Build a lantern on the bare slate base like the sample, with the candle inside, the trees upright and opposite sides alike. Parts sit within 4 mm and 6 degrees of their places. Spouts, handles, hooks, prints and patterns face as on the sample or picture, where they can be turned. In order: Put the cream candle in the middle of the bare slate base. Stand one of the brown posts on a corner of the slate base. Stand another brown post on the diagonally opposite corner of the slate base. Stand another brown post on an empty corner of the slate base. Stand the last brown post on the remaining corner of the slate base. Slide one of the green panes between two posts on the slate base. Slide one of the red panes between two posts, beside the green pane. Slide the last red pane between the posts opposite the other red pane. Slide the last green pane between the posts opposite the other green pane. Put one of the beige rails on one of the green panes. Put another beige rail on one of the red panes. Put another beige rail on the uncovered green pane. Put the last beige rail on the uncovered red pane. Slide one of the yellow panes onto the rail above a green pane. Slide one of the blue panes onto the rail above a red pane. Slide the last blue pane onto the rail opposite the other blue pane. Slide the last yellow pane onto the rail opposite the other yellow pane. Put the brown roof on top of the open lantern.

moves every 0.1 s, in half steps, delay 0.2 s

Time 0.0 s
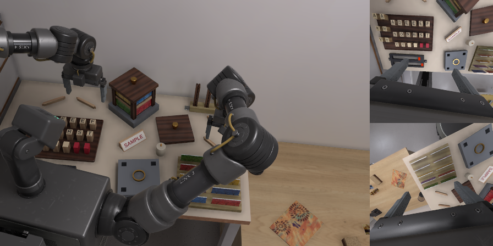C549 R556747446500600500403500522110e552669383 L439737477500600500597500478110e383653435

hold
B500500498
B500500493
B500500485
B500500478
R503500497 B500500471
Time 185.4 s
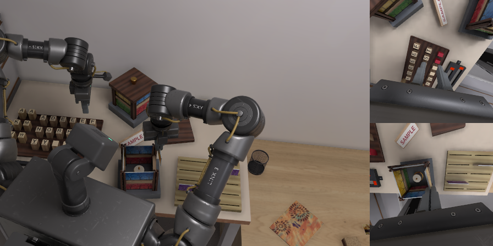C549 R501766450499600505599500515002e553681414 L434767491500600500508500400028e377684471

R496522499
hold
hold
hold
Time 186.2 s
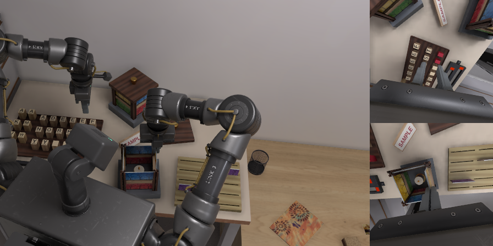C549 R499771450499600506600500510002e552683416 L434767491500600500508500400028e377684471

R500512498
R500514500496500499500
R498518500494500499500
R500528502492500498500
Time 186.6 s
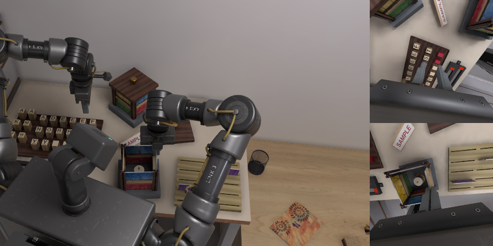C549 R500774449499600505600500509002e552685418 L434767491500600500508500400028e377684471

R499534504492500500500
R500540502
R500542500
R500536500
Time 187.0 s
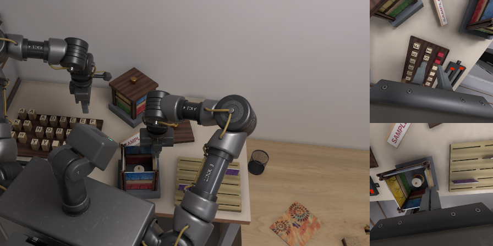C549 R499781450500600500600500509002e551690422 L434768491500600500508500400028e377684471

R498526498
R498514498
hold
hold
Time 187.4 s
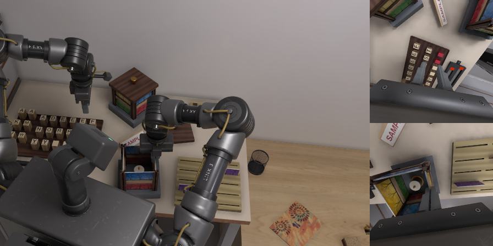C549 R499786450500600500600500509002e551694424 L434767491500600500508500400028e377684471

R500502500500500500518
hold
hold
hold
R502486502
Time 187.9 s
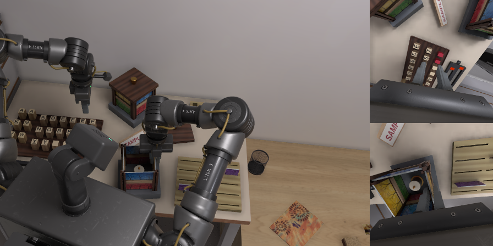C549 R499787450500600500600500509020e551694424 L434768491500600500508500400028e377684471

R503466505
R507450522502498500524
R514446548504498501500
R523460577506496499500e487480493
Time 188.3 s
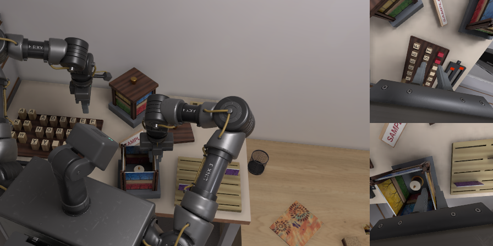C549 R500782451500600500600500509020e551691422 L434768491500600500508500400028e377684471

R530486601510496500500e482498506
R532508612510494502500e481516518
R533516616512494503500
R535516615512496501500
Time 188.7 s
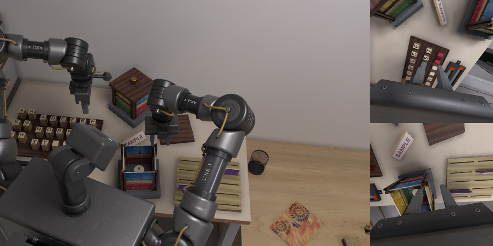C549 R504776467499600505599500512044e548690423 L434767491500600500508500400028e377684471

R534514612512496501500
R532520612512494501500
R532530612512494501500
R528546601510496500500
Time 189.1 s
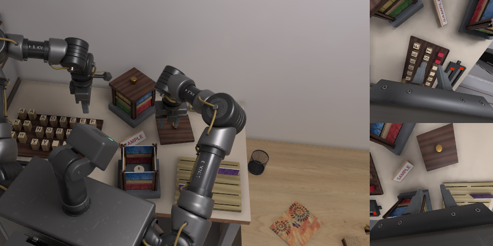C549 R511779491497599512599501515044e541697429 L434767491500600500508500400028e377684471

R524562583510496500500
R519576562
R513582542506498499500
R507578524
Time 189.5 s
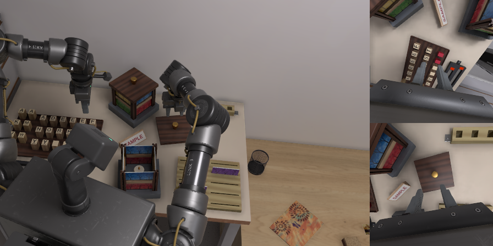C549 R517789510496598518598501519044e533710437 L434768491500600500508500400028e377684471

R502564511
R500542502
hold
R500504500
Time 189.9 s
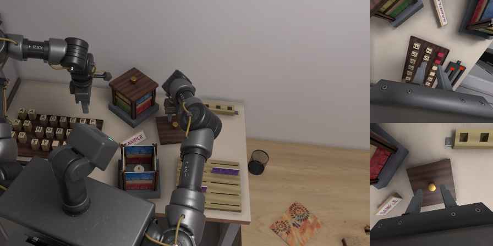C549 R518803515496598520598500519044e531720439 L434768491500600500508500400028e377684471

hold
hold
R500518500
R500538502
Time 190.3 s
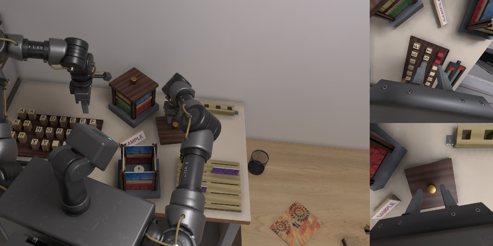C549 R518805515496598520598500519044e532721440 L434767491500600500508500400028e377684471

R500546502
R500540502
R500522502
R500508500
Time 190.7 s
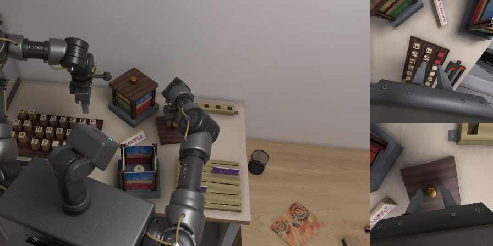C549 R518813515496598520598500519044e531726441 L434768491500600500508500400028e377684471

hold
R500500498500500500460
R500500500500500500460
R500500500500500500460
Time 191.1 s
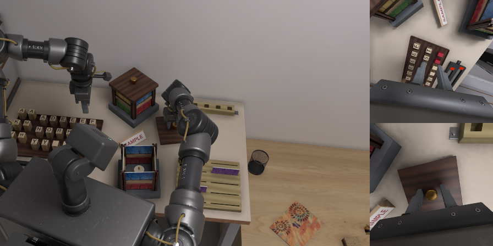C549 R518814515496598520598500519044e531727441 L434767491500600500508500400028e377684471

R500500500500500500467
hold
hold
R500496498
R500478500
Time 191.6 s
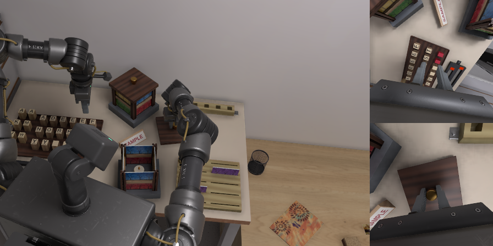C549 R518814515496598520598500519025e531727441 L434767491500600500508500400028e377684471

R500456500
R500430500
R500410498
R499394496
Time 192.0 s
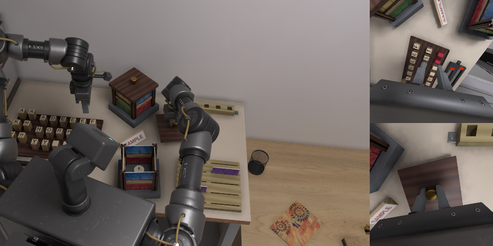C549 R518806515496598520598500519025e531722440 L434768491500600500508500400028e377684471

R494392488
R485396474
R477406456500502500500
R468424433500504502500
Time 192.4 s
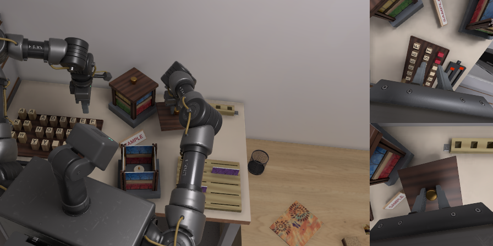C549 R517785513496598521598500519025e531707436 L434768491500600500508500400028e377684471

R461446417500504502500
R455466408498504500500
R450480403498504500500
R449490402498504500500
